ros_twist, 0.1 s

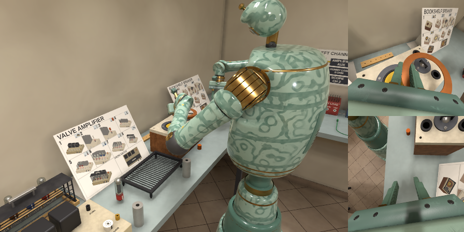R 397 -395 207, -10 33 -94, 96 29 0, 41. L 507 -82 216, 61 -55 -56, -67 -74 0, 19. Base. Camera -174 968 735, 50 -77 -40, -84 -55 0

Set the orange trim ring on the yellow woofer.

right_twist: {linear: {x: 0.000, y: 0.000, z: 0.000}, angular: {x: 0.00, y: 0.00, z: 0.00}}
right_gripper: {position: 0.041}
left_twist: {linear: {x: 0.056, y: 0.194, z: -0.007}, angular: {x: -0.01, y: -0.01, z: 0.51}}
left_gripper: {position: 0.013}
cmd_vel: {linear: {x: 0.000, y: 0.000}, angular: {z: 0.00}}
